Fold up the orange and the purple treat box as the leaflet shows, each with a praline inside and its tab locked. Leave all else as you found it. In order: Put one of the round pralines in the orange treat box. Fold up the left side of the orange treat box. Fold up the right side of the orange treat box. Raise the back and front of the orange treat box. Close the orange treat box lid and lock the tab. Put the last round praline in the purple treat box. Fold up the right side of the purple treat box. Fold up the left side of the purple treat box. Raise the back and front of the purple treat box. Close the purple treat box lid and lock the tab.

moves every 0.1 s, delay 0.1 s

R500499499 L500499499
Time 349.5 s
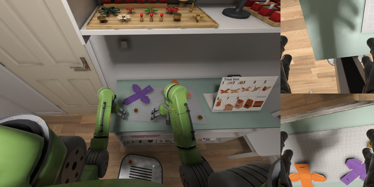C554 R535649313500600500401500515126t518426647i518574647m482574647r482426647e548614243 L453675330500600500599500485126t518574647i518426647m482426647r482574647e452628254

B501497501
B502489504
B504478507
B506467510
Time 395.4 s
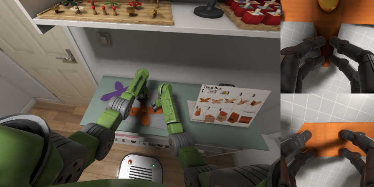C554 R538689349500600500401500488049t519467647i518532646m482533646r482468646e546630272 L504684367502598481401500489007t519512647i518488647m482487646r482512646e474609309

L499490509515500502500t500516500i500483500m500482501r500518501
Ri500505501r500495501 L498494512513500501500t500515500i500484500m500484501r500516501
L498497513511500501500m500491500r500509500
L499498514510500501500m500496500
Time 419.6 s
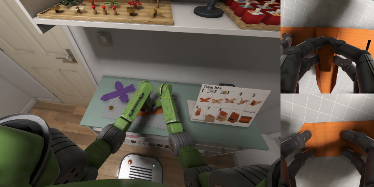C554 R538689349500600500401500488050t519467647i518533646m482533646r482467647e546630272 L506677343500600500401500489000t518506646i518493646m482480645r482517645e467622277

L500501501
hold
Rt501500501m500501500
Ri500502500
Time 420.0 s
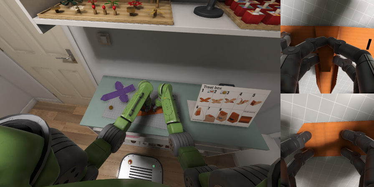C554 R538689349500600501401500488049t518467646i518532647m482533647r482467647e546630272 L506677344500600500401500489000t518506646i518493646m482480645r482517645e467622278

hold
hold
Rt500502500i500500501m500498500r500500501 L500495493m500502500
Rt500508500i500493500m500492500r500507500 L501492488t500503500i500498499m500499500r500501500
Rt500513500i500488500m500488500r500512500 L501493489t500516501i500485501m500493501r500508501
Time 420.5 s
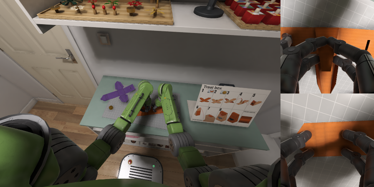C554 R538689349500600501401500488049t519468647i518533647m482533647r482467647e546630272 L506676342500600500401500489000t518506646i518493646m482480646r482517645e467622277

Rt500513500m500488500r500513500 L501494493501500500500t500524501i500475501m500488501r500515501
Rt500513500i500487500m500488500r500513500 L501490497504500501500t500524500i500476501m500488501r500514501
Rt500506500i500487500m500489500r500513500 L499483500507500500500
Rt500506500i500489500m500494500r500506500 L489476502507500498500
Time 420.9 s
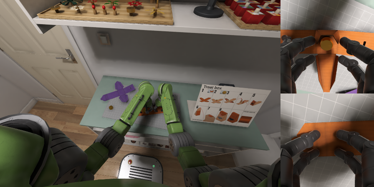C554 R538689349500600501401500488022t519483647i518521647m482519647r482479647e546630272 L507672340500600505401500489044t518530647i518470647m482469647r482530646e466621274

R499502497t500501499i500494499m500495499r500502499 L478473504506500494500i500498500
R498492497t500503499i500498499r500505499 L465482504501500490500e482503488
R496481498500500501500t500506497i500495497m500493497r500509497 L456494504497501486500t500499501i500501500e480506492
R490482499500500505500t500508497i500493496m500491496r500511496 L452503503495501485500
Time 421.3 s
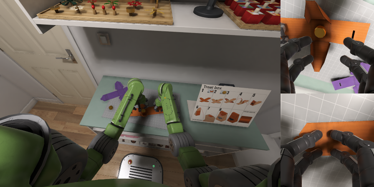C554 R538686349500600500401500488011t519486647i518513646m482512646r482484647e545630272 L496664342511599510401512489052t518534646i518466647m482467647r482532647e460622268

R483492497498500510500t500507497i500492497m500491496r500510496 L455509502495501485500t500499500
R481497497498500513500t500497502i500504502m500504502r500497502 L464520500497501487500
R480497497499500513500t500498501i500501501m500501501r500500501 L475529498499500491500
R480498497499500513500t500496502i500504503m500506503r500496502 L485527497501499494500
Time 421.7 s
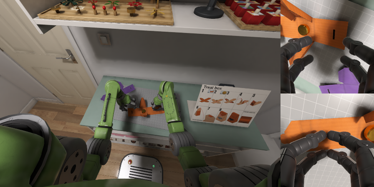C554 R530683348485599498402485488003t519490645i518509644m482508644r482490645e546629273 L479670343532595504406533489050t518533646i518467647m482467647r482533647e453625265

R480498497498500513500t500501500i500499500m500499500r500501500 L490520497501500496500
R480497497498500513500t500504499i500494498m500494498r500506498 L495511498
R481497497499500512500t500499501i500501501m500502501r500499501
R488498498500500508500
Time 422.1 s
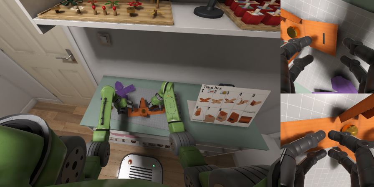C554 R521682347467594496406467489000t519491645i518508644m482507645r482492645e547630273 L476677342537593504408538490050t518533646i518467647m482467647r482533647e452628263

Rr500496502
hold
hold
R497507498i500501500 L499510498500499500500t500495500i500505500m500505500r500495500
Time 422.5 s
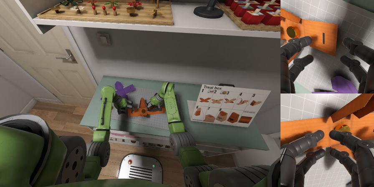C554 R518682347463593496408463489007t519488647i518511647m482511647r482489647e547630273 L476677342537593504408537489050t518533646i518467647m482467647r482533647e452628263

R494514497 L499520496
R494514497500499500500 L499520496i500506500m500505500r500495500
R495511497 L499514497t500496500i500506500m500505500r500495500
R497507498 L499510498t500499500i500502500m500502500r500498500
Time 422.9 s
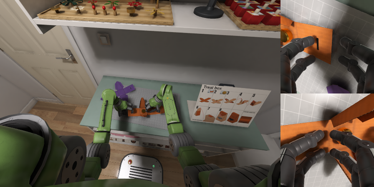C554 R516687346463593495408463488008t519488647i518512647m482512647r482488647e546631272 L475685341537593504408537489040t518528646i518472647m482472647r482528647e452631261

R498505498 L500507498501499500500t500495499i500507498m500507498r500493498
R499503498 L504503499t500498500i500502500m500502500r500498500
L508501500500500500500i500504499m500503500r500497500
L509499501t500496499i500508498m500507499r500493499
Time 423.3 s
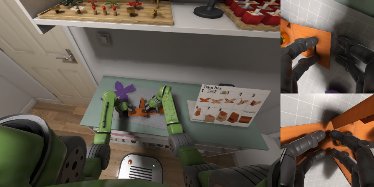C554 R515689346463593496408463488006t519490646i518512647m482512647r482489647e546632272 L476687341537593505408537488031t518524646i518477646m482476646r482523646e452632261

Rt500497501r500499500 L507498500t500499500i500501500m500501500r500499500
L506496500t500500501i500497501m500498501r500502501
Rt499496501 L506493500t500502501m500496501
L506488500500500501500
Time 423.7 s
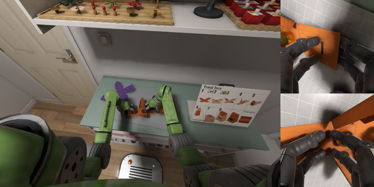C554 R515689346463593496408463488006t519490646i518512647m482512647r482489646e546632272 L479686342537593505408537488029t518523646i518478646m482478646r482522646e452631261

Rt499496502 L505485499
Rt500496502r500498500 L503489500500500501500
L502496500
Rt500495502r500499500 L501499500
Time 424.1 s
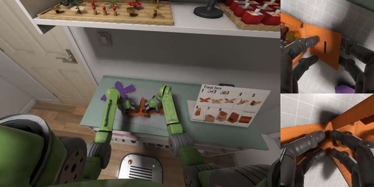C554 R515689346463593496408463488007t518489646i518512647m482512647r482488646e546632272 L481682342535593505407536488032t518524647i518476647m482476647r482523647e452630262

hold
Rt500495503r500500501 L500499499t500497500i500503500m500503500r500496500
L503493500500500501500t500495500i500505500m500505500r500494500
Rt500494503 L506487500t500495500m500505500
L508484500500500501500t500495500i500505500m500505500r500494500
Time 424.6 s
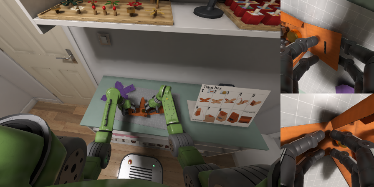C554 R516688346463593496408463488007t518489646i518512647m482512647r482488647e546632272 L481681342535594505407535488027t518522647i518478647m482478647r482521647e453629262

L510483501t500495500i500505500m500505500r500494500
L510484501t500495500i500505500m500505500r500494500
Rt500493502 L509486501t500495500i500505500m500505500r500494500
L508487500t500495500i500505500m500505500r500494500
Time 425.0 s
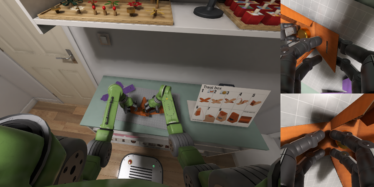C554 R515688346463593495408463488007t518489647i518512647m482512647r482488647e546632272 L485674342534594505407534488015t518516647i518484647m482484647r482514647e453627264

Rr500500499 L509489500t500495500i500505500m500505500r500494499
L509489500t500495500i500505500m500505500r500493499
Rt500493502 L509490500t500495500i500505500m500505500
L508491501t500495500i500505500m500505500
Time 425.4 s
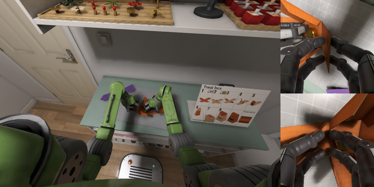C554 R515688346463593495408463488007t518489646i518512646m482512647r482488646e546632272 L489669343534594505407534488004t518509647i518490647m482490647r482508647e454625265

Rr500500501 L507492501t500499499i500502499m500502499r500498499
L506493500t500497498i500506497m500507497r500493497
Rt500492503 L508493500t500493496i500511494m500511494r500488494
L512492501500500502500t500492496i500513494m500513494r500486493
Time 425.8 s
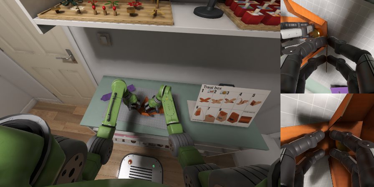C554 R515689346463593495408462488007t518489646i518512646m482511646r482488647e546632272 L492666343534594505407534488000t518507646i518492647m482492647r482506647e455624266

L516491502499500504500i500512494m500512494
L519491502
Ri500502501m500502501 L519491502
Rm500503501 L514493501
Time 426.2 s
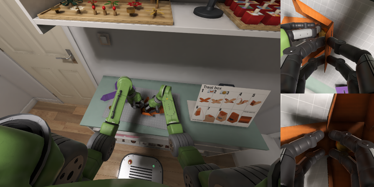C554 R515688346462593496408462488006t518488647i518510646m482510646r482488647e546632272 L498663344530595504406531488000t518506646i518493646m482493646r482505646e457622270

Ri500504502m500504502 L509495501
Rm500505502 L506497500
Rt500494502i500505502 L503499500
Rt500495502m500505501 L497502499
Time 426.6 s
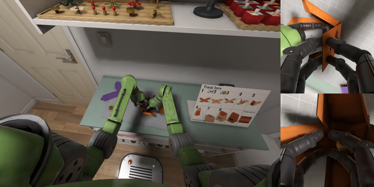C554 R516688346462592496408462488007t518487647i518510646m482510646r482488647e546632272 L503661344530595504406530488000t518506645i518492646m482492646r482505646e459621272

Ri500505502m500506501 L492505498
Ri500505501 L489508498
L489509498
Rt500496502i500499499m500498500 L491509498
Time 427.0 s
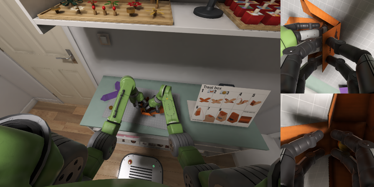C554 R516688346463593496408463488011t518487647i518514648m482515647r482488647e546632272 L501663344531595504406531488000t518505645i518492646m482492646r482505646e458622271

Ri500497499 L493508498
Rm500497499 L495506499
L495504499
Rt500496502 L495503499
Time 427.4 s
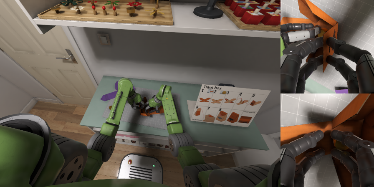C554 R516688346463593496408463488010t518487647i518513647m482513647r482488647e546632272 L498666344531595504406531488000t518505645i518493646m482492646r482505646e457623269

L496503499
L496503499
L496503499
L496501499
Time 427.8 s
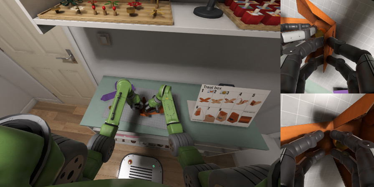C554 R516688346463593496408463488009t518487647i518513647m482512646r482488647e546632272 L496668344531595504406531488000t518505645i518493646m482493646r482505646e456624268

L495499498
Rt500497501 L490500498e498503498
L485502498e497504497
L482504497e496504495
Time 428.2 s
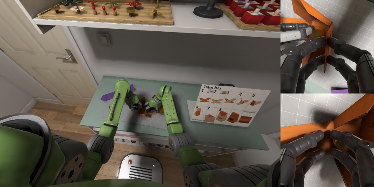C554 R516688346463593496408463488009t518488647i518513647m482512646r482488647e546632272 L493668343531595504406531488000t518505645i518493646m482493646r482505646e456624267

L483505497
L490504498
hold
hold
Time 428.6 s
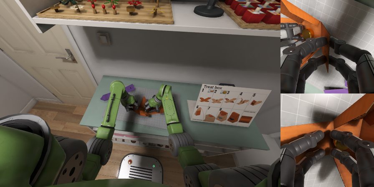C554 R516687346463593496408463488009t518488647i518513647m482512646r482488647e546632272 L487669342531595504406531488000t518506646i518493646m482493646r482505646e454625265

hold
Rt501497502
Lt500495498i500509496m500510496r500490495
Lt500498499i500504498m500504498r500496498
Lt500501500i500499500m500499500r500501500
Rt500496501 Lr500501500
Lt500501500i500498500m500498500r500501500
Lt500502500i500498500m500498500r500502500
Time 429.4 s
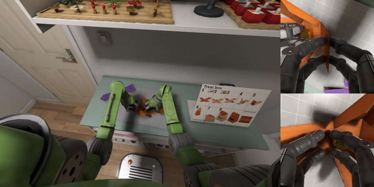C554 R516688346463593496408463488008t519489646i518513647m482512646r482488647e546632272 L487669342531595504406531488000t518508646i518492646m482491646r482508647e454625265

Lt500505500i500495500m500494500r500506500
Lt500506500i500495500r500507500
hold
Rt499496502 Li500497501
L499498499501501500500
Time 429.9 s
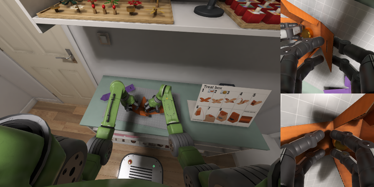C554 R516688346463593496408463488008t519488646i518513647m482512646r482488647e546632272 L487669342531595504406531488011t518514646i518487646m482486646r482514647e454625265

L492486498502506500500
L486474497504512501500t500501500
L492477498506520502500
R500501498 L502487500508527502500
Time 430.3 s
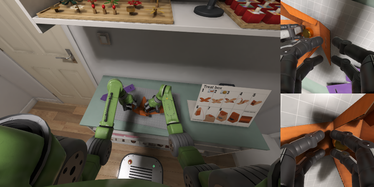C554 R515688346463593496408463488008t518489646i518513647m482512646r482488647e546632272 L484664342531595505405531497013t518514646i518485647m482486646r482515647e454623265

R505487499 L509495502508530502500
R511472501 L512497502509531502500
R523470505500500501500t501501500 L513497500509531502500
R533478506499500502500t501503499 L513496499509531502500
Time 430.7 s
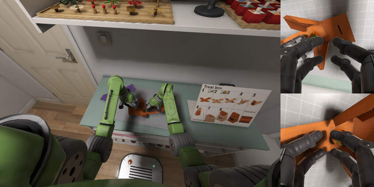C554 R518682346463593496408463488011t518485648i518513647m482512646r482488647e547631272 L486660342530595503412526541014t518515646i518485647m482486646r482515647e455623268

R539484508499500502500 L513498500509531502500
R541488509500500502500 L513501501509530502500
R541491510500500502500 L514505502510530502500
R540494509499500502500 L515510501509531502500
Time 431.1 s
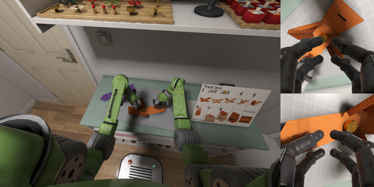C554 R533674350460591495409460489009t519488647i518513647m482512646r482488647e552627276 L492660343528596503440515579014t518515646i518485647m482486646r482515647e457625270

R539501510499500503500 L518521501509531502500
R537508510500500503500e519488516 L519529501508529502500e503509502
R524507506500500502500 L513522501506519502500
R509502501 L505508500
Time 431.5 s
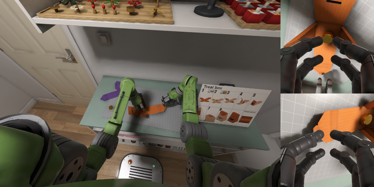C554 R550675354455589494411455489009t519488647i518513647m482512646r482488647e560622283 L499669344526596502482503598014t518515646i518485647m482486646r482515647e459629272

hold
hold
hold
hold
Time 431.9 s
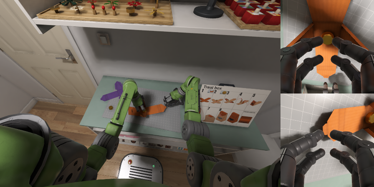C554 R552676355455589494412455489009t519488647i518512647m482512646r482488647e561622283 L501671344525597503487500599014t518515646i518485647m482486646r482515647e459630272

R498511500t500496500i500504500m500504501r500495500 L501518502t500496501i500505500m500504501r500495500
R497521499t500492500i500508500m500508501r500492500 L502533504
R497521499i500507500m500507500 L502532502t500495500i500505500m500504500r500495500
R497515499 L502523501t500494500i500506500m500506500r500495500
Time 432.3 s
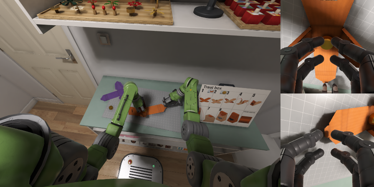C554 R552681355455589494412455489015t519484647i518515647m482515647r482485647e561623284 L501678345525597503487500599008t518512647i518488647m482488647r482512647e459632272

R497511498 L501515499t500494500i500505500m500506500r500495500
R498507498501500500500 L500509498t500495500i500505500r500495500
R496503499 L500504498t500497498i500505498m500504498r500495498
R493501498 Lt500493497i500511496m500510496r500490496e501509503
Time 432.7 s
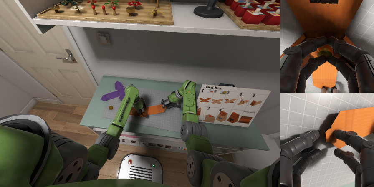C554 R551686355455589494412455489024t519480647i518520647m482519647r482480647e561625283 L502685345526597503487500599000t518507647i518493647m482493647r482507647e459634271

R491500498e498500499 Lt500495498i500508497m500506497r500493497e501509502
R492500499500500499500e496500499 Lm500506498r500494498
R493500499501500492500e491502496
R495500499502500485500e487504493 Li500506497m500505498r500495498
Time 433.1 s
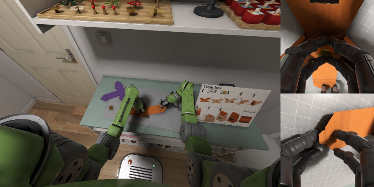C554 R548687354455589494411455489024t519480647i518520647m482520646r482480647e559625283 L502685346526596504487500599000t518506647i518494647m482494646r482506646e459636272

R497501498502500482500e485504492 Lt500496498
R497502498502500482500
R497502500502500482500
R498503499502500483500 Lr500496498
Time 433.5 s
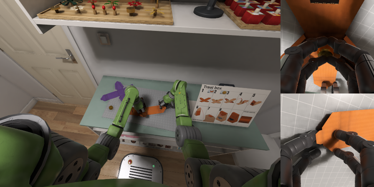C554 R547688354478598497403478488024t519480647i518520647m482520646r482480647e553627279 L502686346526596504487500599000t518506647i518494647m482494646r482506646e459636272

R498503499502500485500 Lt500497498m500504498
R498502499502500489500t500501499 Li500505497
R499502499501500494500 L500502499
Rt499501499
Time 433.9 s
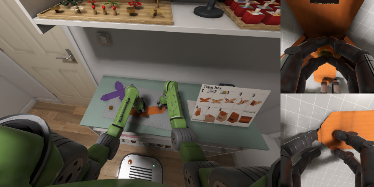C554 R547689354500600500401500488024t519479647i518520647m482520646r482480647e549628277 L502686346526596504487500599000t518507647i518494647m482494646r482506646e459636272

Li500505498
Lr500497498
R500501499500500499500t500503500i500498500m500498500r500504499 Lm500503498
R498501499501500497500t500504500i500495500m500496500r500506499 Li500505498
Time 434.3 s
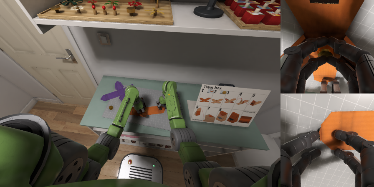C554 R547689355501600500401501488024t518480646i518520646m482520646r482480647e548628277 L502686346526596504487500599000t518506646i518494646m482494646r482506646e459636272

R497501499501500494500t501502500r500506500 Lm500503499r500497499
R496500499501499493500t500498500m500496500r500505500
R496501499501500493500i500496500m500496500r500504500 Lt500498498
R496501498501500494500i500496500m500496500r500504500 Li500504498
